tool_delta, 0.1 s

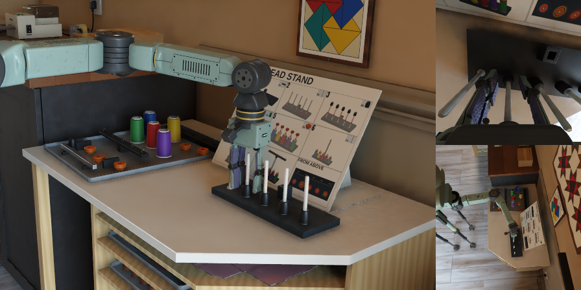R 79 486 1270, 0 100 0, 75 0 -67, 42. Base. Camera 538, 1 30 95, 100 -2 0

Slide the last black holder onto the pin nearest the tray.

R500499467500500499500 B500500500
